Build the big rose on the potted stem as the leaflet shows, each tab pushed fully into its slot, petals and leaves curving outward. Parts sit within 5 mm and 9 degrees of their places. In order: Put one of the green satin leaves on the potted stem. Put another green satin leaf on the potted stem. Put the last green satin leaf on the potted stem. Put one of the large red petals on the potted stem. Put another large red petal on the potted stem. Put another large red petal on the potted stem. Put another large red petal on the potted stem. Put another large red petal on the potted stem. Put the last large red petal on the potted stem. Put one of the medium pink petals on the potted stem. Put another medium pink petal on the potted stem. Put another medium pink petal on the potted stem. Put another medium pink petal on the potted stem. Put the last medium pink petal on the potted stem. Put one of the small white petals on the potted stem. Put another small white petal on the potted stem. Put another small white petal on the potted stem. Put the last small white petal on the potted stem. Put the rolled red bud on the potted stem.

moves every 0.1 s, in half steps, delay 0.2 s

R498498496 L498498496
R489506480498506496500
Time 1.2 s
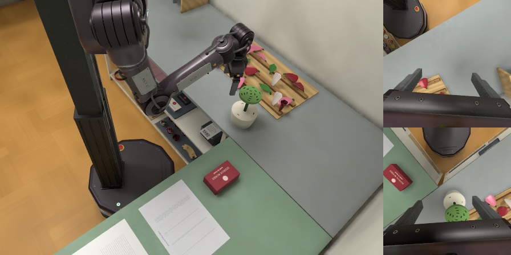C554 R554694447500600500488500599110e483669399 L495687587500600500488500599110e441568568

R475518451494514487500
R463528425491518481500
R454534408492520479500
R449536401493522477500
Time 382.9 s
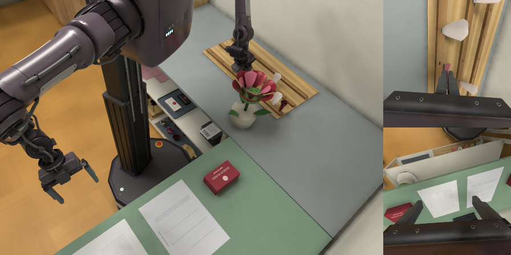C554 R430717340536591478582481554110e426592321 L592742516541585531568448552002e559618544

L500428488502520508500
L500406479503536518500
L499398469505550524500
L499402467505558524500
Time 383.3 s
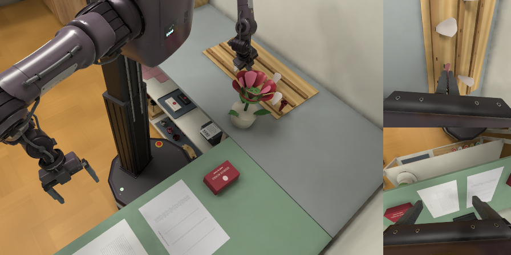C554 R430717340536591478582481554110e426592321 L592732514541587528576451543002e558612546

L500412465505562524500
L501424463505564524500
L500432465503564523500
L500438465502564520500
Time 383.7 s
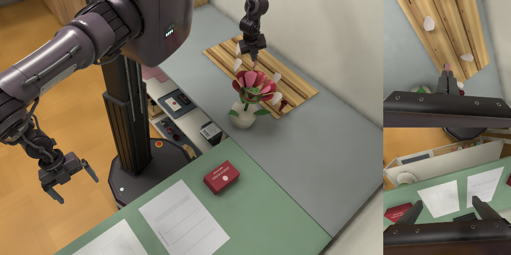C554 R430717340536591478582481554110e426592321 L593711506534593514594466502002e554594549

L500444465503564518500
L500450465502564517500
L500454465500564516500
L500460465498564515500
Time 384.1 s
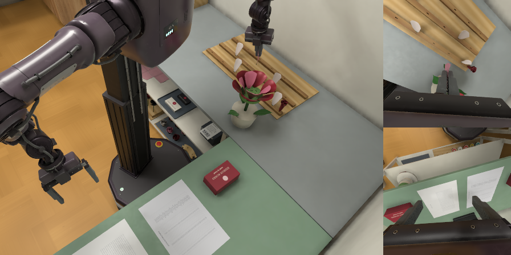C554 R430717340536591478582481554110e426592321 L593698498523597502587480455002e550586550

L500464465497564512500
L500470465496566511500
L500474465494566510500
L498478464493566508500
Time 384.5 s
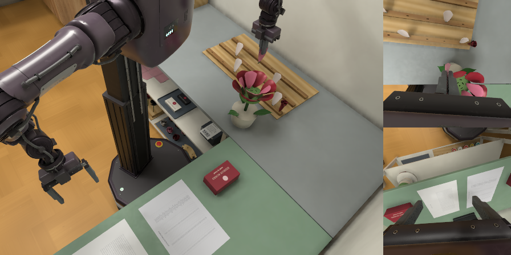C554 R430717340536591478582481554110e426592321 L593689490511599493556487418002e549586550

L498482464493566508500
L499490467493564508500
L499496467492564507500
L500500465487566506500
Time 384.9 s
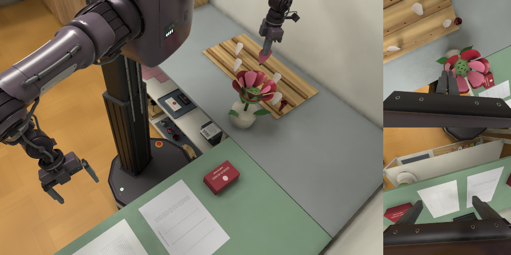C554 R430717340536591478582481554110e426592321 L593685482498599485509485402002e553591549

L500506465485566505500
L498516464486564504500
L498526464485564503500e535560467
L498542464482564503500e536552463
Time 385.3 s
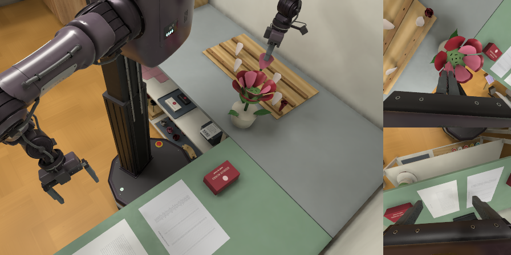C554 R430717340536591478582481554110e426592321 L593686474485597480462476411002e559602546

L499556467482560503500e534542462
L498562476486544501500e529528466
L498558487491526499500e518514478
L497534498
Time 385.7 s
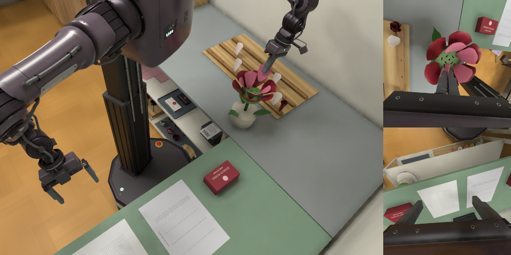C554 R430717340536591478582481554110e426592321 L592696466472593478428464441002e567614538

L497510501
hold
hold
L499506502499500497500
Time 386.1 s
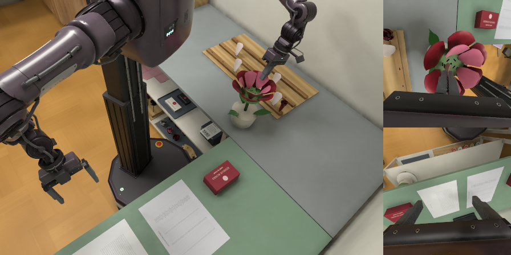C554 R430717340536591478582481554110e426592321 L592703464470593477423463447002e569616535

L500512504
L498514503501500498500
L499514502
L499516502
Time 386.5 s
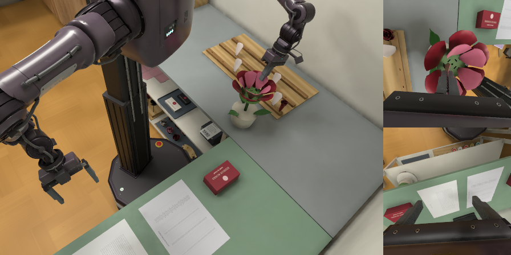C554 R430717340536591478582481554110e426592321 L592704465472593477423464447002e569616535

L498514503
L496508502
hold
hold
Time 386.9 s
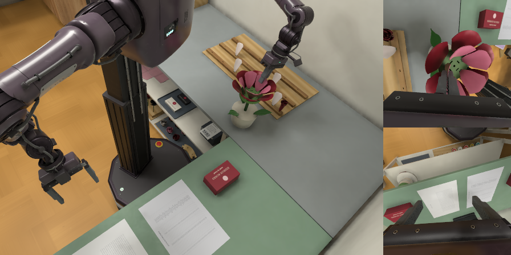C554 R430717340536591478582481554110e426592321 L592707465472593477423464447002e569618534

L499500502
L499498502500500500530
hold
hold
hold
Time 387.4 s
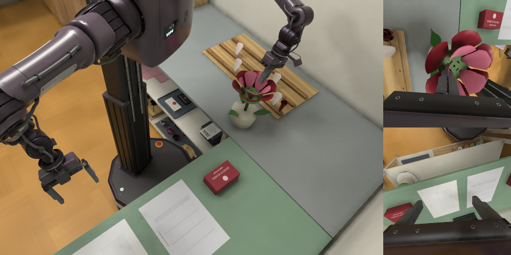C554 R430717340536591478582481554110e426592321 L592707465472593477423464447002e569618535

hold
hold
hold
hold
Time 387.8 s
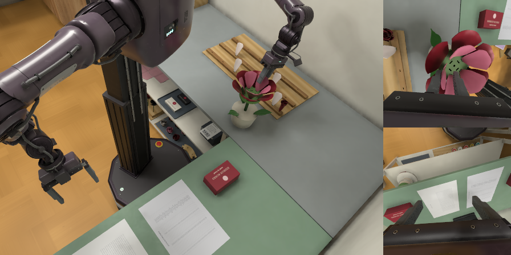C554 R430717340536591478582481554110e426592321 L592707465472593478423464447031e569618535

L501496503
L503480506
L508464510
L512456512
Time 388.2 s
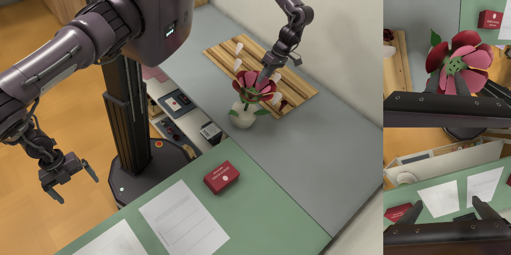C554 R430717340536591478582481554110e426592321 L593707465472593478423464447032e569617535

L514458515500500500492
L525476540499494497500
L541498565499488495500
L548524581499484495500
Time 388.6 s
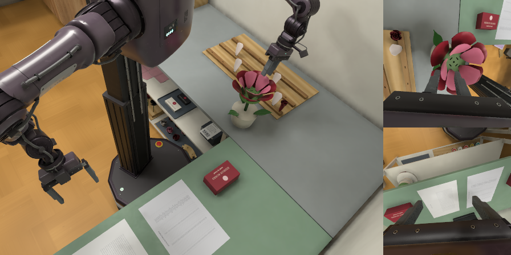C554 R430717340536591478582481554110e426592321 L596698468473593477423465447032e569614536

L551544588499482495500
L551556588500482493500
L550560585500482493500
L549564582498482492500
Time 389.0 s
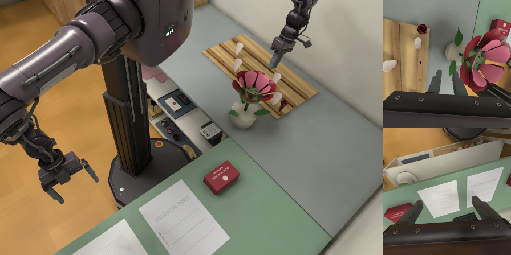C554 R430717340536591478582481554110e426592321 L608705486479594473429467438024e565610541

L546566580498482492500
L544568579500482493500
L545572577500482493500
L542574571500482493500
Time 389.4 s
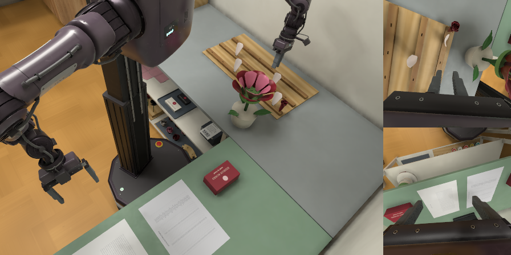C554 R430717340536591478582481554110e426592321 L619719504488595470437469429024e565614540

L537576563501484494500
L528568544501490494500
L518556524500494496500e526546439
L507532511e518528457
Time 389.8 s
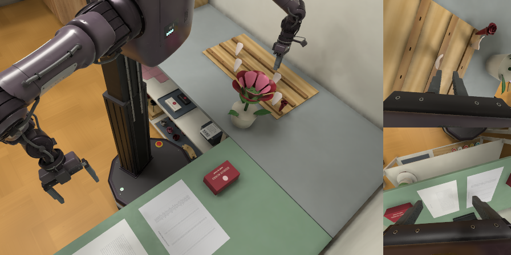C554 R430717340536591478582481554110e426592321 L628736519496595468445471422024e569625531

L503508502501498498500e506510482
hold
hold
hold
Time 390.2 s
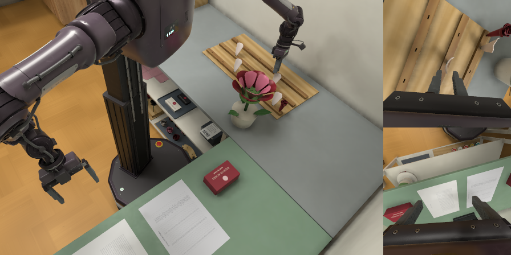C554 R430717340536591478582481554110e426592321 L630742521498595468446472420024e573632522

hold
hold
L498496496
hold
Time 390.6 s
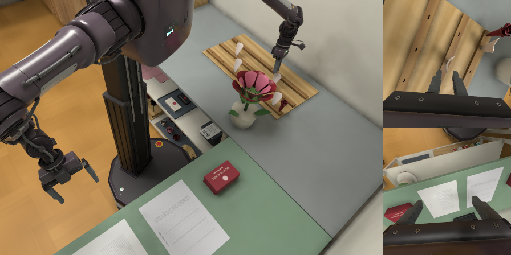C554 R430717340536591478582481554110e426592321 L630742521498595468446472420024e573632522

hold
L497498501
hold
L497506498
L497520494501498498500
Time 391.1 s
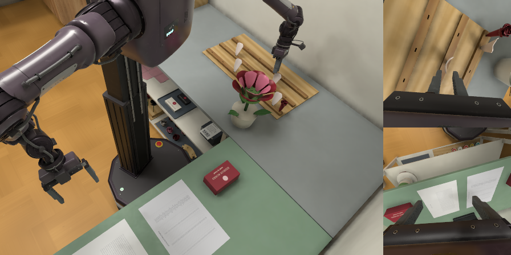C554 R430717340536591478582481554110e426592321 L630742521498595468446472420024e572631523

L496528491
L496528491
L498522492
L499516495
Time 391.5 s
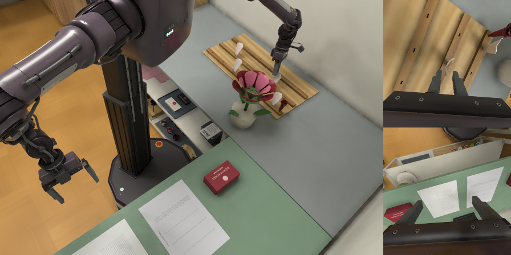C554 R430717340536591478582481554110e426592321 L630746520499595469447473420024e573634520

L499508497
L498502499
hold
hold
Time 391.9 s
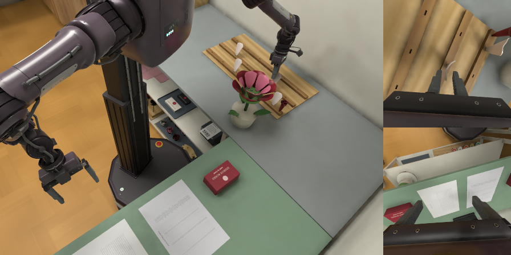C554 R430717340536591478582481554110e426592321 L630750518499595469447473420024e573638515

L497498501500500500476
hold
L498498499
hold
hold
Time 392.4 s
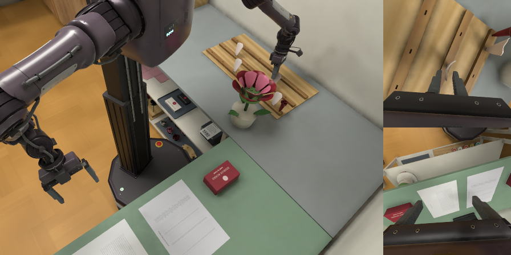C554 R430717340536591478582481554110e426592321 L630750518499595469447473420024e574638514

hold
hold
hold
L499494502
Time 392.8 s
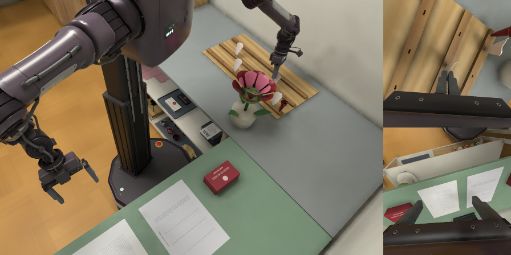C554 R430717340536591478582481554110e426592321 L630750518498595468447472420002e574638514

L499484502
L498472503
L499464502
L497466501
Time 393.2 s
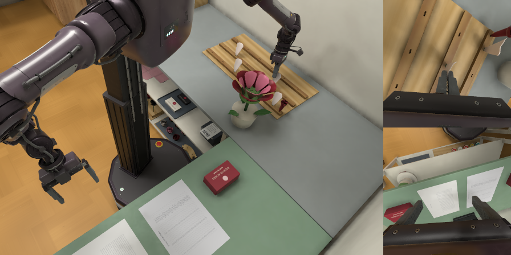C554 R430717340536591478582481554110e426592321 L630748518499595469447473420002e573636517

L497482498
hold
hold
hold
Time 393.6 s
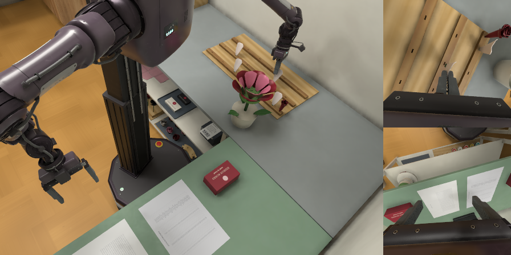C554 R430717340536591478582481554110e426592321 L630743518499595469447473420002e571631525

L494466494500502500500
L487432486500506500500
L478408478500510500500
L470398464500514500500
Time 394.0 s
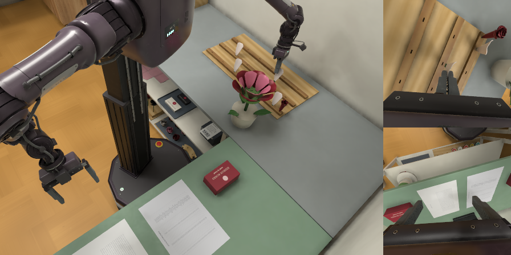C554 R430717340536591478582481554110e426592321 L630738517498595469446473420002e570629528

L466394455500518500500
L465398449500522500500
L463404444500524500500
L461406440500524500500
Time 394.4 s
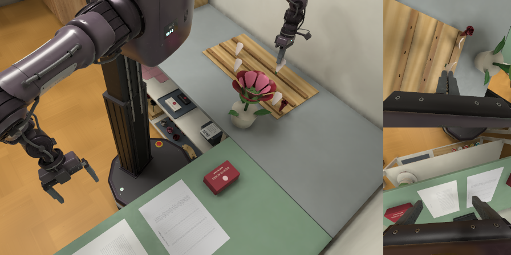C554 R430717340536591478582481554110e426592321 L623716509496595470436474427002e564613541

L456412437500526500500
L453416433499528502500
L449422429499530502500
L447430425500534500500
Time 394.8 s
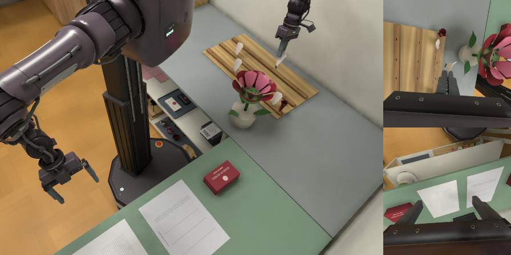C554 R430717340536591478582481554110e426592321 L614696496491596472423475441002e559603546

L443444418502536501500
L440462412502538501500
L440496412500538500500
L444530417501536498500
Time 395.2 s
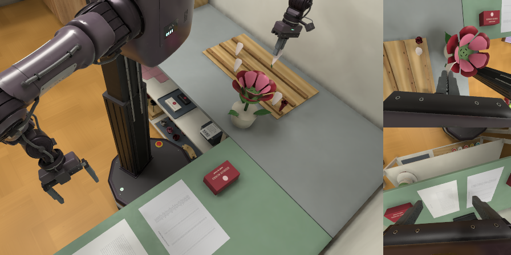C554 R430717340536591478582481554110e426592321 L602682479484596477410476462002e560602545

L456564437500528500500e536536463
L469586459500518500500e529528466
L485580478498510499500
L491562492
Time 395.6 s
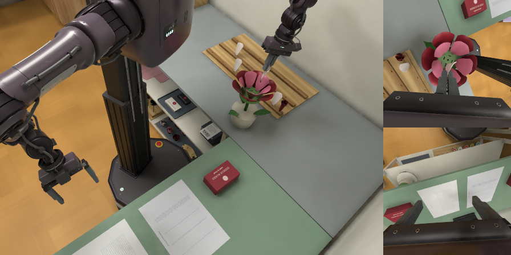C554 R430717340536591478582481554110e426592321 L591691463479596482404476485002e568611538

L495534501
hold
hold
hold
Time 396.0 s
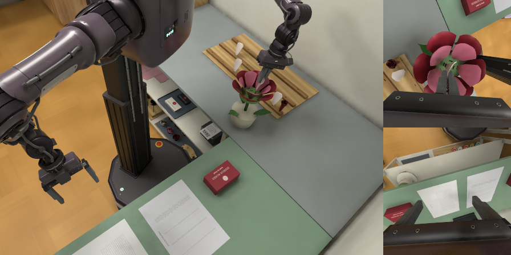C554 R430717340536591478582481554110e426592321 L589703460479596482404476488002e570616534

L502502501502494501500
L503504502503490502500
L503502502502492501500
L501502503
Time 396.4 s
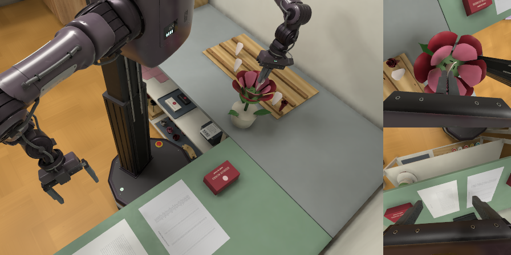C554 R430717340536591478582481554110e426592321 L590703460479596482404476485002e570616534

L498508503
L497516501
L497520501
L499520502
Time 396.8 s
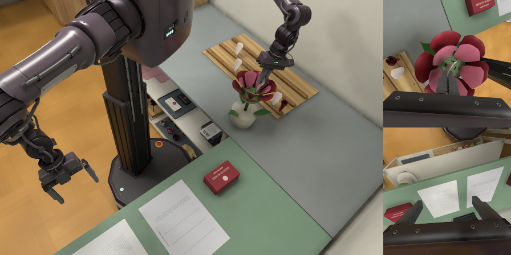C554 R430717340536591478582481554110e426592321 L590705461479596482404476482002e570617534

hold
L499502502
hold
hold
L499500502
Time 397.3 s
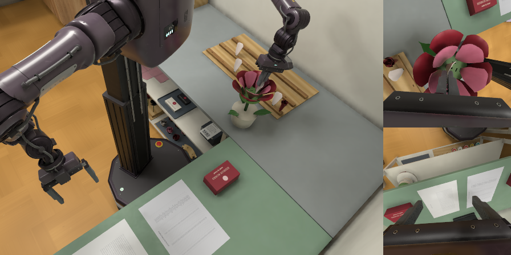C554 R430717340536591478582481554110e426592321 L590708460479596482405476483001e570618533

L500500500500500500516
hold
hold
hold
hold
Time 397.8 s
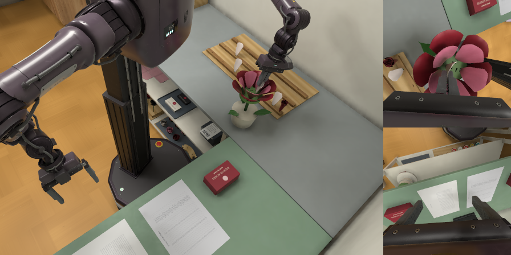C554 R430717340536591478582481554110e426592321 L590708460479596482405475483002e571618533

L499498502
L501494503
L503478506
L507462508
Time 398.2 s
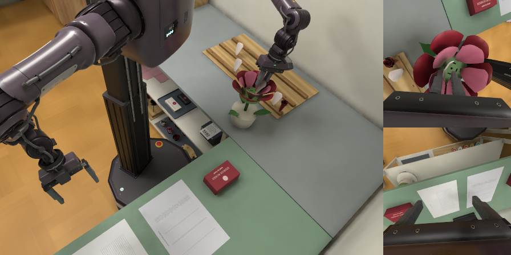C554 R430717340536591478582481554110e426592321 L590708460479596482405476483018e571618533

L508454510
L513456514500498500506
L536468533501484503500
L561486550503468506500
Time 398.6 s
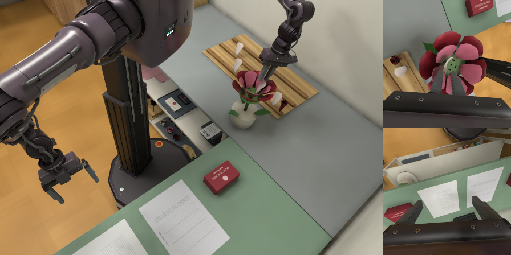C554 R430717340536591478582481554110e426592321 L592699462479596482405476482018e570615535

L578514562503458506500
L584540563503454506500
L580560561505456507500
L573572554503458506500
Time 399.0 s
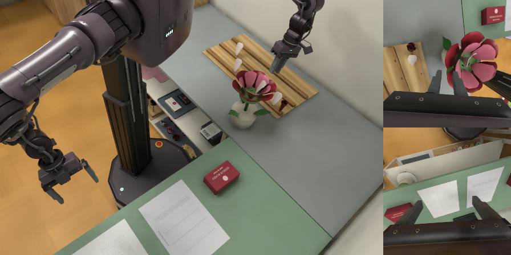C554 R430717340536591478582481554110e426592321 L607699473480596479413473458024e569613536

L562586545504462505500
L552598537504468505500
L538606522503474502500
L523606511502482501500
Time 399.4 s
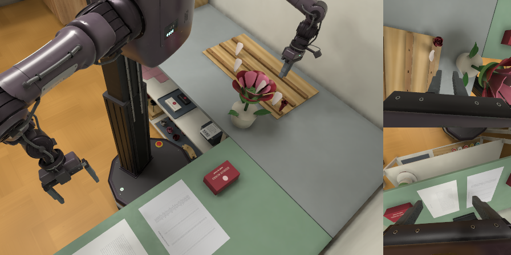C554 R430717340536591478582481554110e426592321 L623717484481595475432470433024e573620529

L510592503501490498500
L501566498501496498500
L497536498
hold
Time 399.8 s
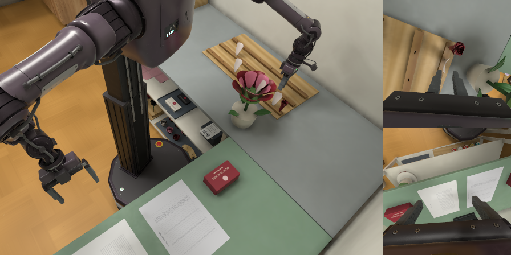C554 R430717340536591478582481554110e426592321 L628738486483595474441469425024e577632515

L497500501
hold
hold
hold
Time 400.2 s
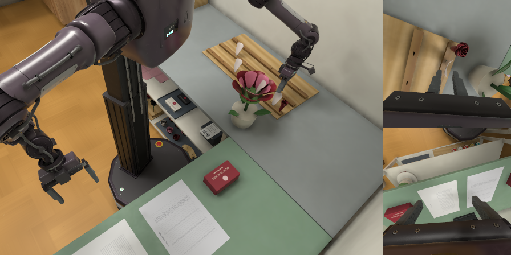C554 R430717340536591478582481554110e426592321 L628741485483595474441469425024e578634511

L495514497
L491528495501502498500
L490530494
L491524495
L495518497
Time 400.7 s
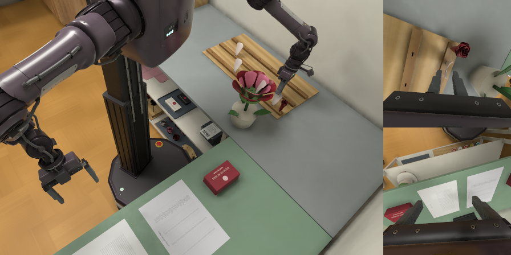C554 R430717340536591478582481554110e426592321 L627744485484595475440470425024e577636509

L496512495
hold
L497500501
L499498502500500500476
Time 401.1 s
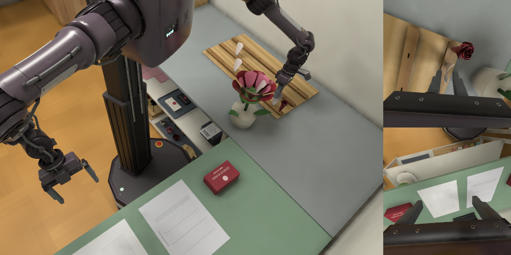C554 R430717340536591478582481554110e426592321 L626749484484595475440470426024e577638505

hold
L497498501
hold
hold
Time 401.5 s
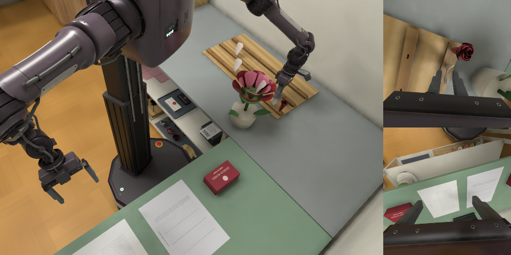C554 R430717340536591478582481554110e426592321 L626749483484595475440470426024e578638504

hold
hold
hold
hold
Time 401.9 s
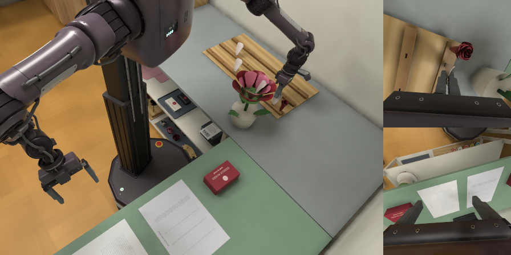C554 R430717340536591478582481554110e426592321 L626749483484595475440470426004e577638504

L499486502
L497474501
L497466501
L497464501
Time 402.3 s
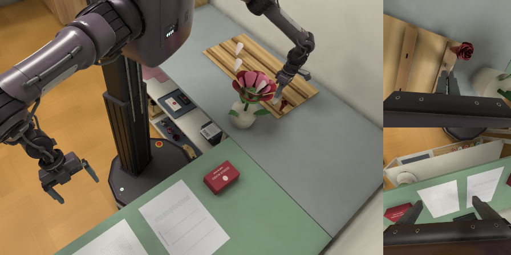C554 R430717340536591478582481554110e426592321 L626748484484595475440470426003e577638506

L497476501
hold
hold
hold
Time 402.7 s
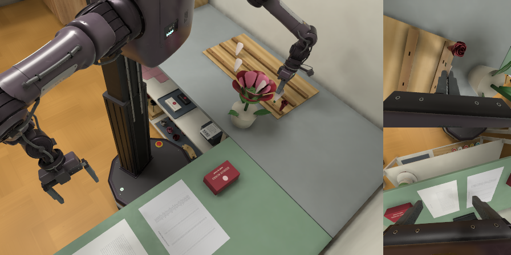C554 R430717340536591478582481554110e426592321 L626742484484595475440470425002e577634513

hold
hold
hold
L496498502
hold
